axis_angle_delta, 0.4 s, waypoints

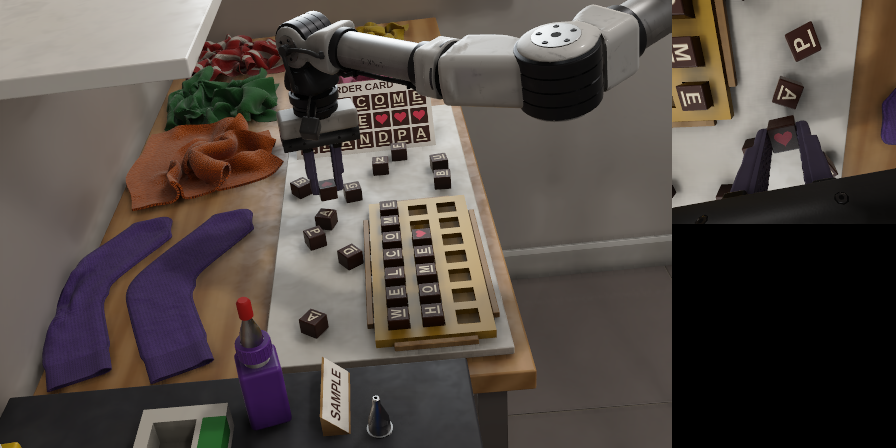R 808 120 66, 0 0 -100, 92 39 1, 25. Camera 485 1137 671, 25 -81 -54, -97 -22 -12

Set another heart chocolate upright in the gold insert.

position: -6.3 2.0 0.6; rotation: 0.00 0.01 -1.00 43.7; gripper: 2.2
